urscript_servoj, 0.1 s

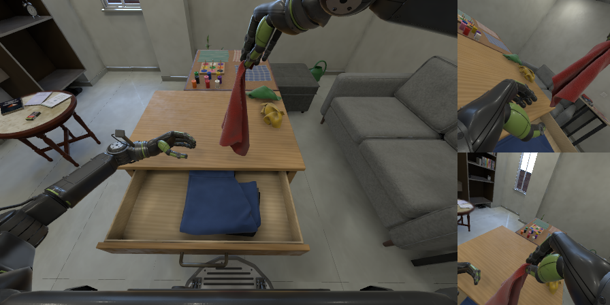R joints 126 39 -99 106 82 -54 72, 516 -42 1175, 19 37 -91, 95 16 26, 0, tips 15 36 125, 22 51 126, 5 51 127, -13 47 122, -27 49 109. L joints 37 49 -50 80 150 -51 -18, 490 143 888, -33 -93 -18, -94 35 -8, 46, tips 15 -16 124, 21 -77 125, 4 -78 126, -12 -77 122, -28 -80 109. Torso joints 370. Base. Head 0 50. Camera 99 1 1334, 64 0 -77, 0 -100 0
servoj([2.2014, 0.6866, -1.7192, 1.8529, 1.4341, -0.9479, 1.2510]) # right
rq_move(254) # right
set_thumb([0.015, 0.036, 0.125]) # right
set_index([0.022, 0.051, 0.126]) # right
set_middle([0.005, 0.051, 0.127]) # right
set_ring([-0.013, 0.047, 0.122]) # right
set_little([-0.027, 0.049, 0.109]) # right
servoj([0.6468, 0.8580, -0.8702, 1.3904, 2.6133, -0.8877, -0.3072]) # left
rq_move(132) # left
set_thumb([0.015, -0.016, 0.124]) # left
set_index([0.021, -0.077, 0.125]) # left
set_middle([0.004, -0.078, 0.126]) # left
set_ring([-0.012, -0.077, 0.122]) # left
set_little([-0.028, -0.080, 0.109]) # left
set_torso([0.370])
set_base([0.000, 0.000, 0.0000])
set_head([0.0004, 0.8733])

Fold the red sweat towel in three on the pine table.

servoj([2.2010, 0.6873, -1.7190, 1.8523, 1.4351, -0.9473, 1.2495]) # right
rq_move(255) # right
set_thumb([0.020, 0.075, 0.105]) # right
set_index([0.018, 0.028, 0.115]) # right
set_middle([0.005, 0.038, 0.120]) # right
rq_move(131) # left
set_middle([0.003, -0.077, 0.125]) # left
set_ring([-0.012, -0.078, 0.122]) # left
set_little([-0.028, -0.079, 0.109]) # left
set_base([0.000, 0.000, -0.0001])
